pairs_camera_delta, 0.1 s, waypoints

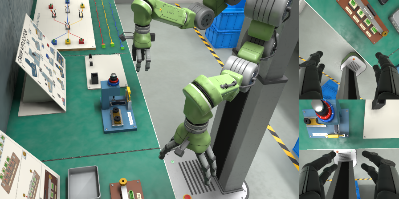R -39 -155 1302, -6 78 63, -21 -63 75, 65, tips 19 -40 147, 18 40 147, -18 40 147, -18 -40 147. L 107 185 877, -6 78 63, -82 -40 41, 126, tips 18 74 147, 18 -74 147, -18 -74 147, -18 74 147. Base. Camera 1681, 7 -78 -62

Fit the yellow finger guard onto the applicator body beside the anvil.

done
